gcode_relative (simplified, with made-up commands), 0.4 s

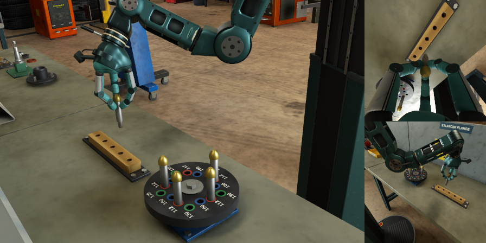R 490 -106 170, 1 0 -100, -87 -49 0, 10, tips 0 -14 152, 12 7 152, -11 6 152. Base. Camera 533 810 547, -20 -88 -44, -97 25 -5

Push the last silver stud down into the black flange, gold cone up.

G91 G1 X-48.6 Y82.0 Z-0.2 A-0.2 B-0.2 C6.2 S29.9
